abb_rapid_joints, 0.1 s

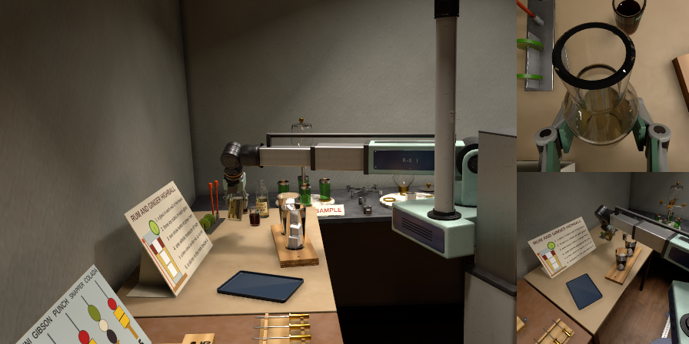R joints -57 91 146 154 -28 -82 87, 570 611 132, 48 -12 -87, -44 -89 -11, 51. Torso joints 685. Base. Camera -1237 1023 614, 95 -26 -20, -28 -96 -6
MoveAbsJ [-57.3,91.1,145.8,154.0,-28.4,-82.0,86.8], vmax, fine, tool0;
g_MoveTo 50.9;
Set_torso [684.7];
Set_base [0.0,0.0,0.0];

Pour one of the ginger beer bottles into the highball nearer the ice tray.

MoveAbsJ [-59.5,93.1,134.0,142.1,-18.9,-87.7,95.4], vmax, fine, tool0;
g_MoveTo 37.9;
Set_base [-0.2,0.1,0.0];
